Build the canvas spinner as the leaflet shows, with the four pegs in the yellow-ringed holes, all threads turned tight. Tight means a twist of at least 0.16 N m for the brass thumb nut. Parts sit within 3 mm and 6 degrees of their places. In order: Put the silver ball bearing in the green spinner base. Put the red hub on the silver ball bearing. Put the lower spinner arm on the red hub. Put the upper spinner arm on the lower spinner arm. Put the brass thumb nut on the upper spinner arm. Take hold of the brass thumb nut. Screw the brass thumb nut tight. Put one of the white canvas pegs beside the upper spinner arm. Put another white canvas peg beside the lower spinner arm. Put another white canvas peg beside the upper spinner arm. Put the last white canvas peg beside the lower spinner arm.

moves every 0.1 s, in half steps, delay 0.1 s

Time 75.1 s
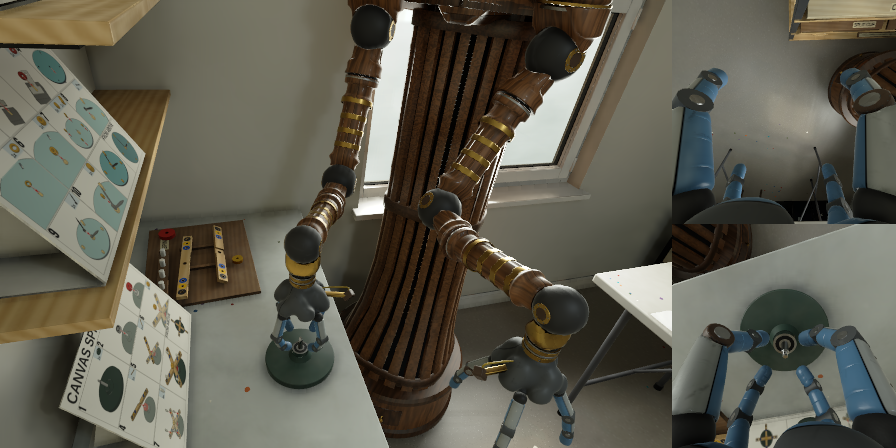C533 R491692419500600499429499429065t500458678i542500679m500542679r458500679e513636521 L601682366500600500415500552195t500610679i610500679m500390679r390500679e576624467

R446476554500516498500r499500500
R431488569500518498500
R422496576502520500500
R422498578502522500500
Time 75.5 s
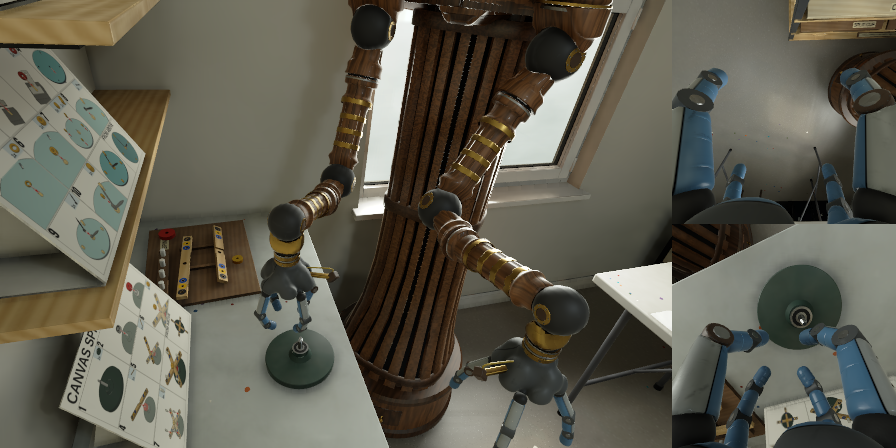C533 R480685430500600499422500438066t500457678i543500679m500543679r457500679e512638527 L601682366500600500415500552195t500610679i610500679m500390679r390500679e576624467

R422498576502522500500
R424500576502522502500
R424500576502522502500
R424500576500520500500
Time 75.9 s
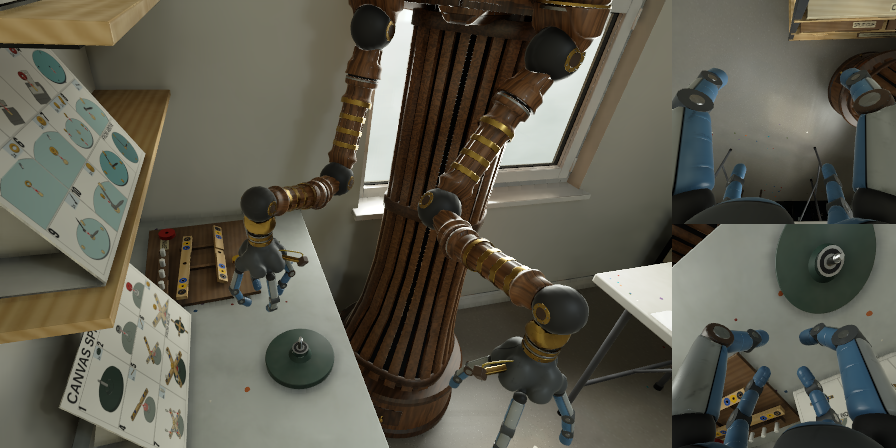C533 R463685447500600500412500452066t500457678i543500679m500543679r457500679e512640535 L600682367500600500415500552195t500610679i610500679m500390679r390500679e576624467

R422498574500520500500
R424500576502522500500
R424500576502522502500
R424498576502522502500
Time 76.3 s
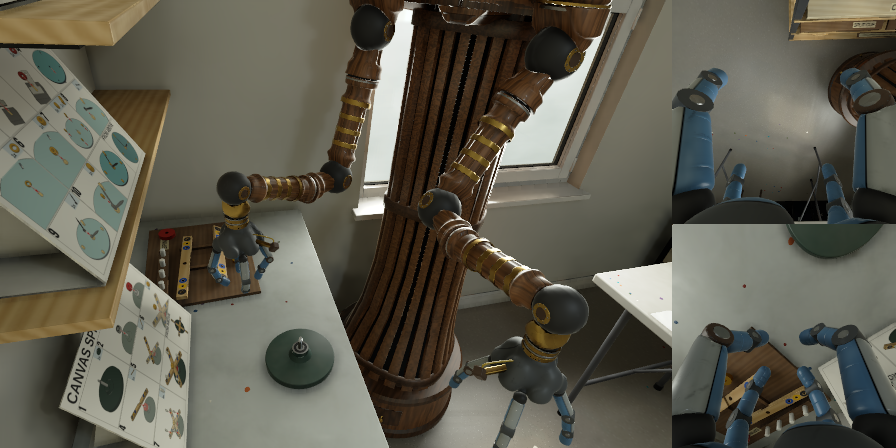C533 R445685463501600500406501467066t500457678i543500679m500543679r457500679e511641540 L600682367500600500415500552195t500610679i610500679m500390679r390500679e576624467

R424498574502520500500
R424498574500520500500
R424498576500522502500
R424498576502522502500
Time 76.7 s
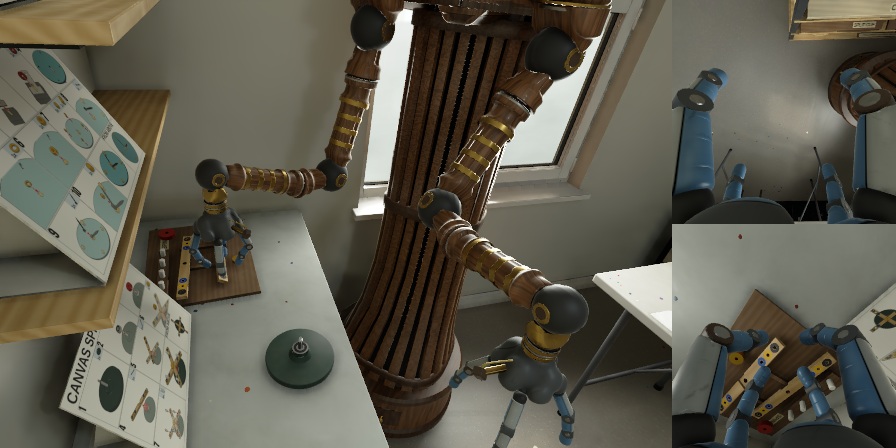C533 R428685480501600500402501482066t500457678i543500679m500543679r457500679e507641543 L600682367500600500415500552195t500610679i610500679m500390679r390500679e576624467

R424498574502522502500
R424498574500522502500
R424498576500520502500
R424496574502520502500
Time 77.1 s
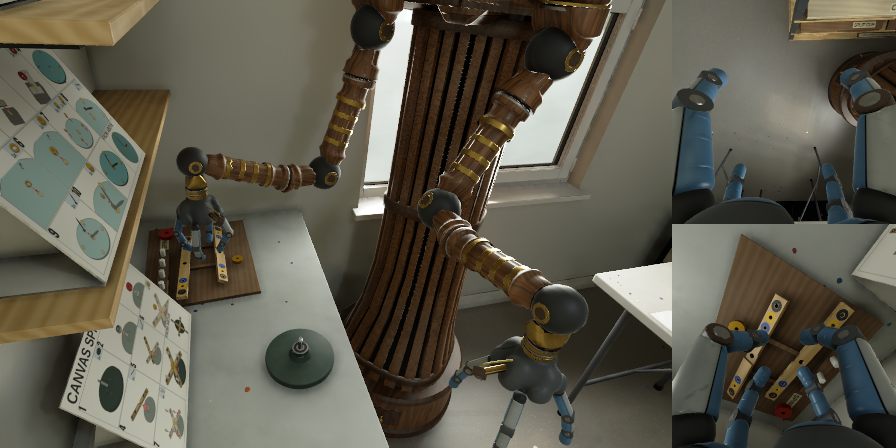C533 R410686497501600499400501500066t500457678i543500679m500543679r457500679e501639543 L600682367500600500415500552195t500610679i610500679m500390679r390500679e576624467

R426496575502522502500
R426496575502522502500
R426498575500520502500
R424498574500520502500e441476508
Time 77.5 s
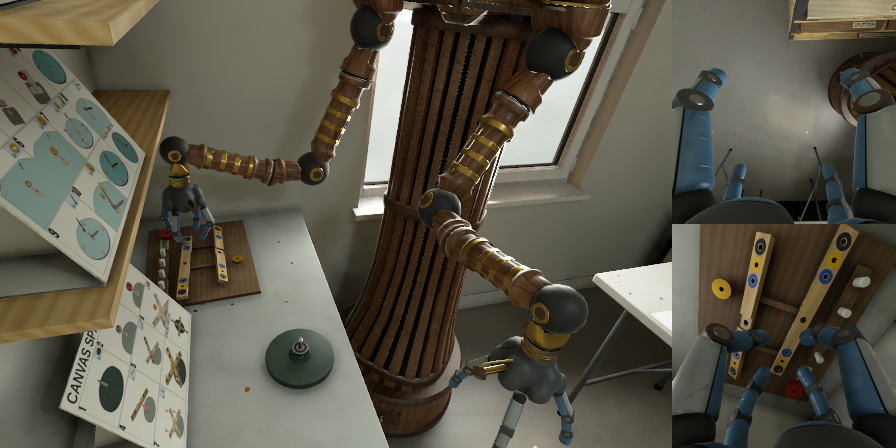C533 R393686514501600500401501516066t500457678i543500679m500543679r457500679e491636543 L600681367500600500415500552195t500610679i610500679m500390679r390500679e576624467

R424498576502522502500
R424502576502522502500
R428512573500520502500
R433522567500520502500
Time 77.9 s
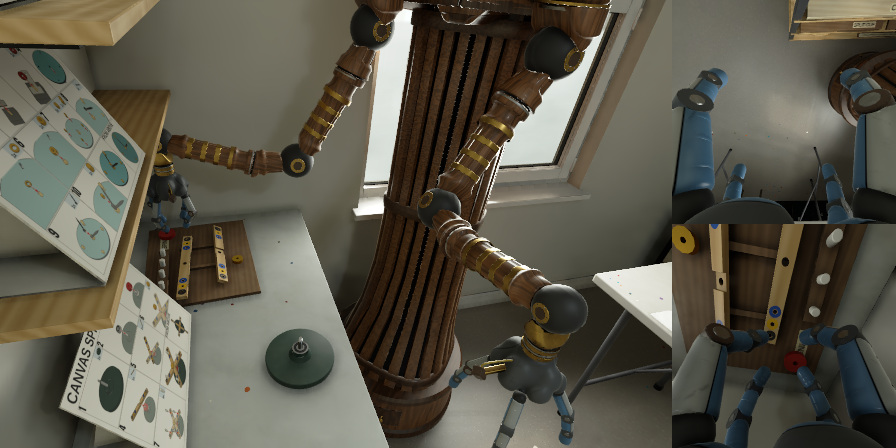C533 R376686531501600500405501532066t500457678i543500679m500543679r457500679e477630545 L600681367500600500415500552195t500610679i610500679m500390679r390500679e576624467

R448534554502518502500
R463542535502514504500
R483536519502510504500
R498524506500506502500
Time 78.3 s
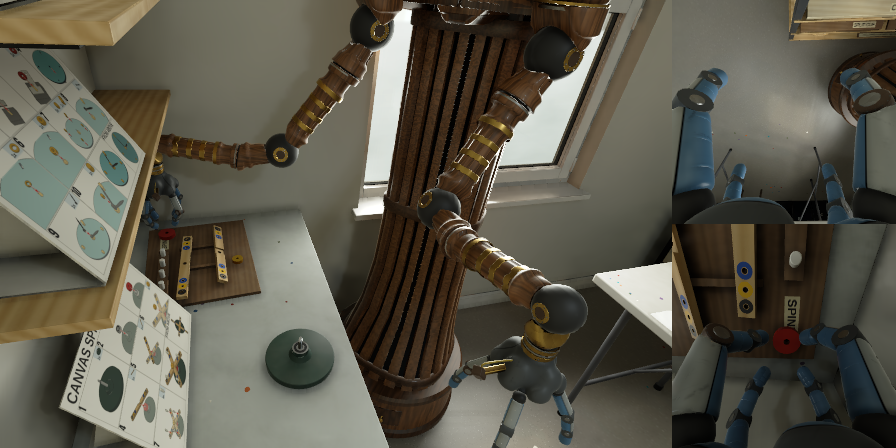C533 R363694543501600500410501545066t500457678i543500679m500543679r457500679e467624547 L600681367500600500415500552195t500610679i610500679m500390679r390500679e576624467

R502510500
hold
hold
hold
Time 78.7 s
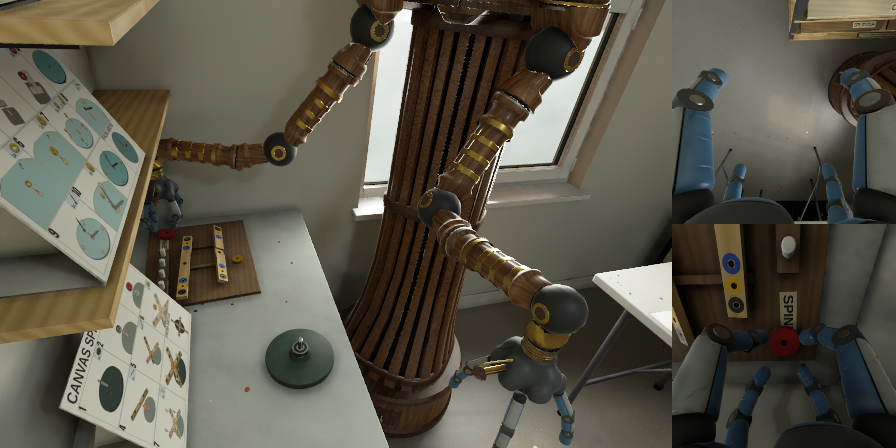C533 R362698544501600500412501547066t500457678i543500679m500543679r457500679e466623548 L600682367500600500415500552195t500610679i610500679m500390679r390500679e576624467

hold
hold
R504496498
hold
hold
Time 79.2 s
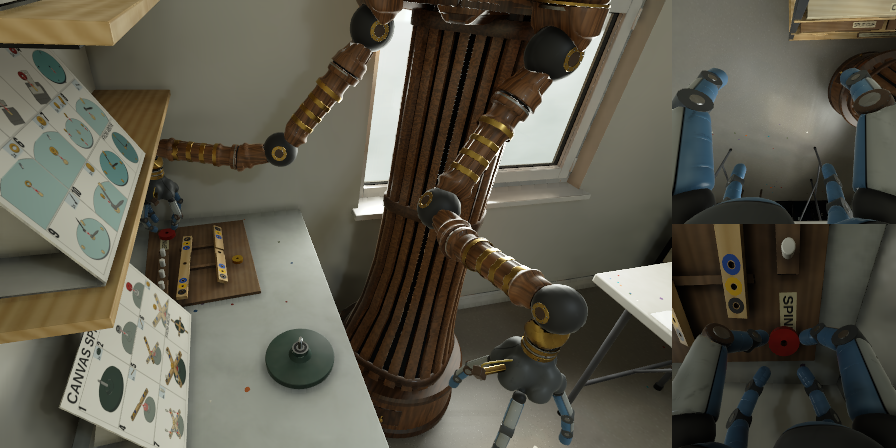C533 R362698544501600500412501547066t500457678i543500679m500543679r457500679e466624547 L600681367500600500415500552195t500610679i610500679m500390679r390500679e576624467

hold
R504510500
R504522500
R504534500
R502538500
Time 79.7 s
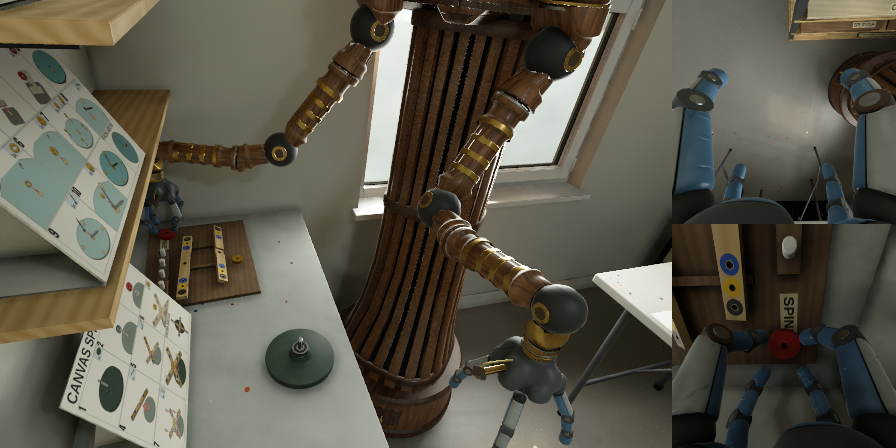C533 R362701544501600500412501547066t500457678i543500679m500543679r457500679e466624547 L600681367500600500415500552195t500610679i610500679m500390679r390500679e576624467

R502530500
R502518500
hold
R504498500
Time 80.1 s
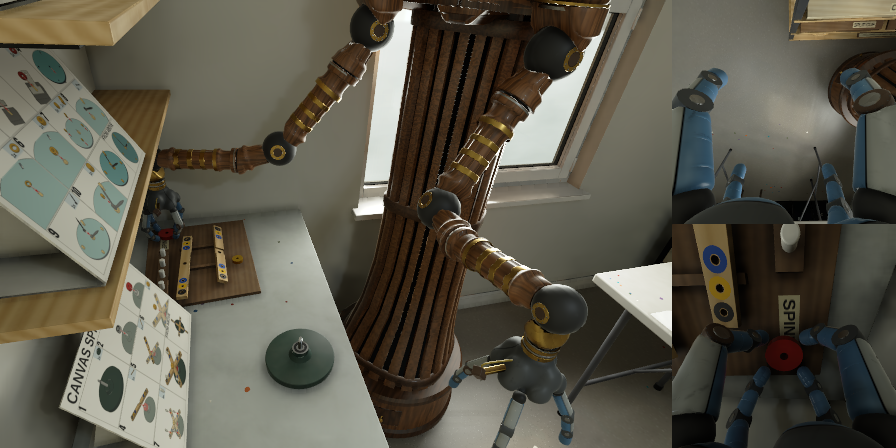C533 R362708544501600500412501547066t500457678i543500679m500543679r457500679e465623548 L600681367500600500415500552195t500610679i610500679m500390679r390500679e576624467

hold
hold
Rt500502500i497500500m500498500r503500500
R502498500500498502500t500504500i495500500m500495500r506500500
Ri495500500
